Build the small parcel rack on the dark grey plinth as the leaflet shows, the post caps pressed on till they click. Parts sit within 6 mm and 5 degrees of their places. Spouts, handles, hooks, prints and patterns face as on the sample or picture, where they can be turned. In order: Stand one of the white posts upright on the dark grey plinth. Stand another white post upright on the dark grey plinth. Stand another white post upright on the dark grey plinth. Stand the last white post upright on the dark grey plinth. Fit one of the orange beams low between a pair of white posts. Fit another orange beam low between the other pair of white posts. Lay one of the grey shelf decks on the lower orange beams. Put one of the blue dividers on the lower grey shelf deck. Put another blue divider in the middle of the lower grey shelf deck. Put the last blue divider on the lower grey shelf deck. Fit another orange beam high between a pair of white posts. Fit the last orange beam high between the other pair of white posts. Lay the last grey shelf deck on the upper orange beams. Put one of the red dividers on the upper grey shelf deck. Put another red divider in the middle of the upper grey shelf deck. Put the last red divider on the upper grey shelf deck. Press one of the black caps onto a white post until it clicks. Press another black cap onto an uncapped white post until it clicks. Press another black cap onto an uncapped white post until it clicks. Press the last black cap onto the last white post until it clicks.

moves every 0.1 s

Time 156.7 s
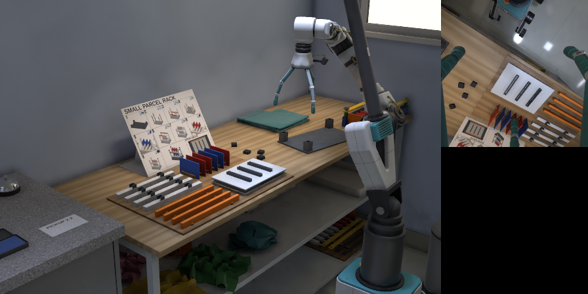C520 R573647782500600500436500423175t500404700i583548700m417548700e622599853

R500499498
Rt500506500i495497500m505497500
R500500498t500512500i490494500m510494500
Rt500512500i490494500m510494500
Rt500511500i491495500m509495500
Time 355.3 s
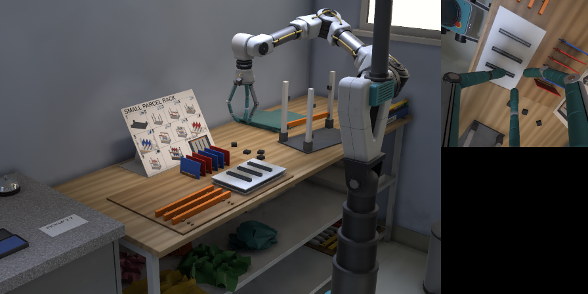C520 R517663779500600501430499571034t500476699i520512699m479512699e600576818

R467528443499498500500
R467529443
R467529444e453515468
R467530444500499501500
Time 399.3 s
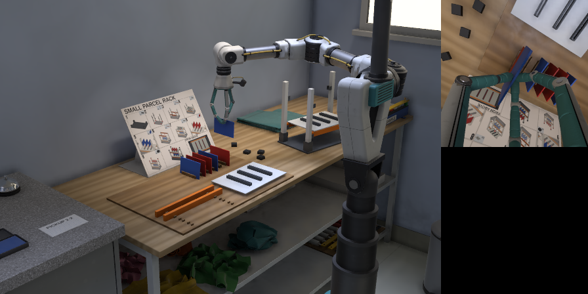C520 R500675824499600500432499426000t500491699i505503699m496503699e594600822

R545451529500502499500
R546454530m514491494e541478515
R548456531500502499500
R549458532500502499500
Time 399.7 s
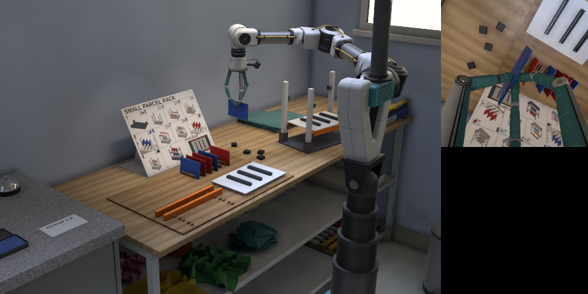C520 R516660835499600500431500428000t500491699i505503699m496504699e608592828

R550460533
R552462533500502500500
R553465534500502499500e543490508
R554467534500502499500
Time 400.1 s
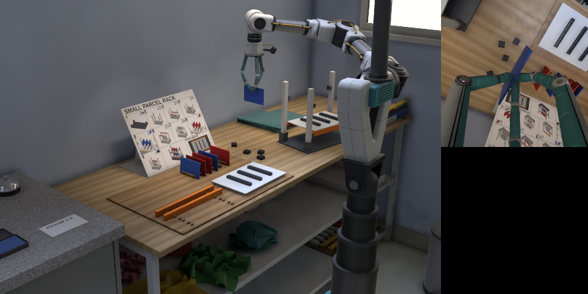C520 R533647847499600500429500429000t500491699i505503699m496504699e624589831

R554469535500502499500
R554471535500502500500
R555474536500503500500
R556476537e538498501
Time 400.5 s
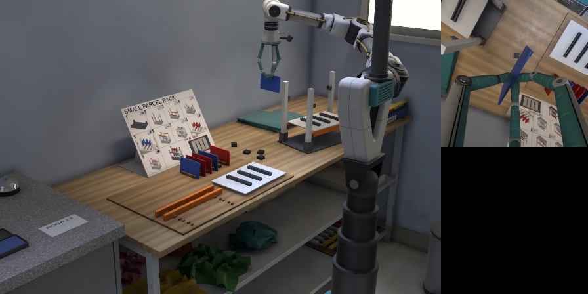C520 R551638859499600500428499431000t500491699i505503699m496504699e638587833

R557479537500502499500
R558480538500502499500
R558484538500502499500
R559487538
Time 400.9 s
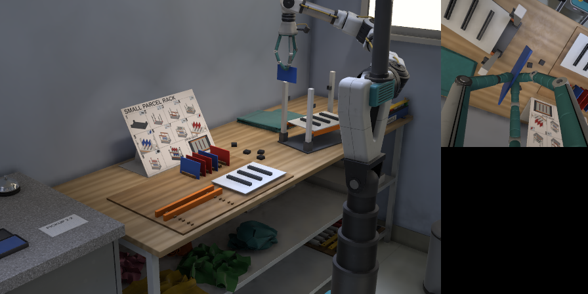C520 R568632871499600499426499433000t500491699i505503699m496504699e649587833

R559492538501502499500e527505499
R559496538501503499500e528506497
R559502538e525507498
R558508538500503500500e523510498
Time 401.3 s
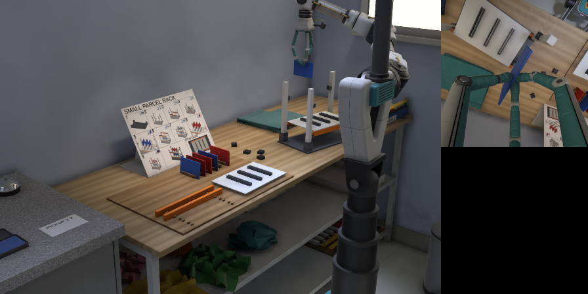C520 R591630886500600500424499435000t500491699i505503699m496504699e659589832

R557516537
R555523536500502500500
R552532533501502499500
R547539530501502499500
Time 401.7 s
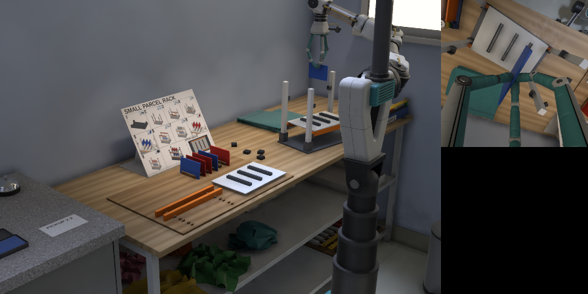C520 R609637899499600499422499437000t500491699i505503699m496504699e666594832

R541548525
R534555521
R527561516501501500500e513518499
R521564512
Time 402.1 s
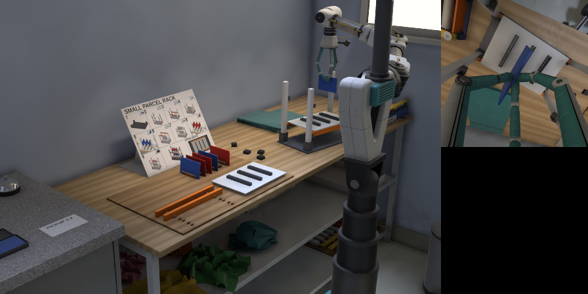C520 R622656908500600499422499438000t500491699i505503699m496504699e672601832

R514564508
R508560504
R504548501
R502533498
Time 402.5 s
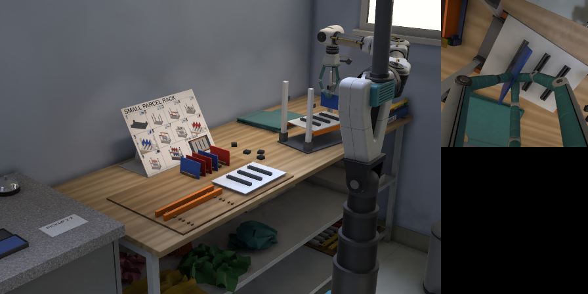C520 R626677911500600499421500438000t500491699i505503699m496504699e675607831

R500517497
R500507497
hold
hold
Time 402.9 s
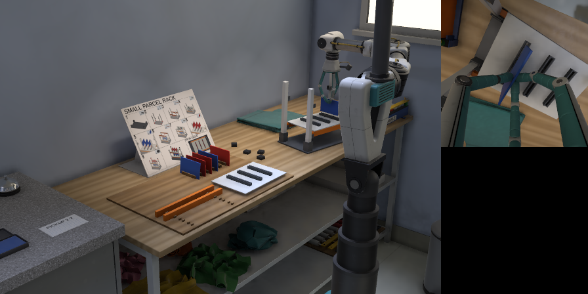C520 R626682910500600500421500438000t500491699i505503699m496504699e675608831

hold
Rt500513495m513491494
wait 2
R500497497
hold
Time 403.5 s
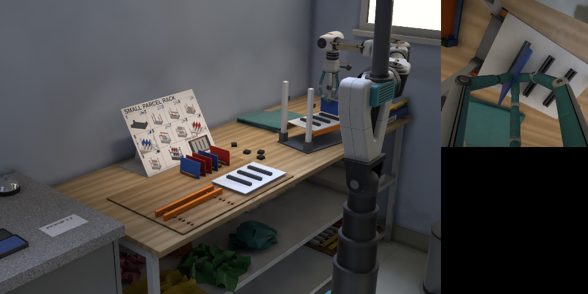C520 R626682910500600500421500438000t500492699i505504699m496504699e676608831

hold
R500498498
hold
Ri485492493
hold
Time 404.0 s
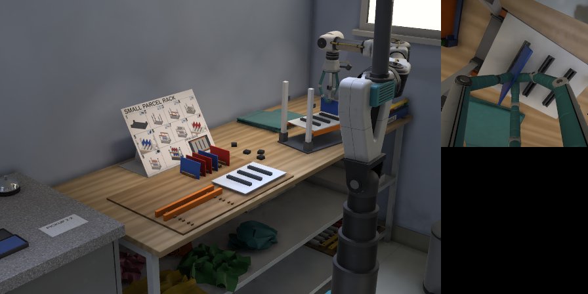C520 R626681910500600500421500438000t500492699i505504699m496504699e676608831

R501500497500501500500i486491493
R502501496501501501500
R502503496
R502504496
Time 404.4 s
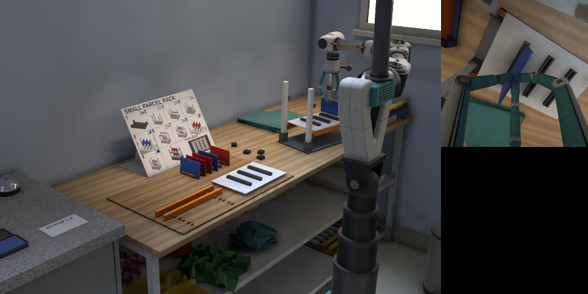C520 R626682910499600500421500439000t500492699i505504699m496504699e677608831

R501505497
R500505498
R500505498
R500505498
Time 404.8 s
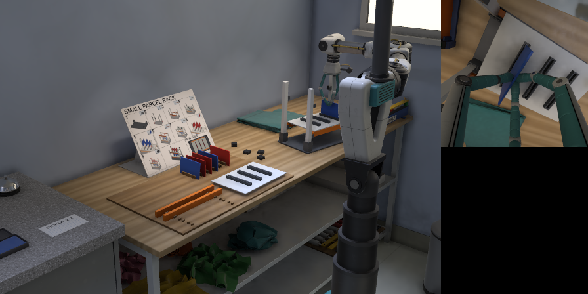C520 R626684910499600501421499439000t500492699i505504699m496504699e677609830

R500505498
R501505498
R501504498
R500503498
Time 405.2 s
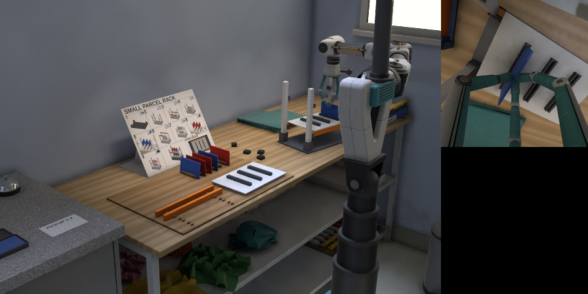C520 R626686910499600501421499439000t500492699i505504699m496504699e677610830

hold
R500501498
hold
R500498498
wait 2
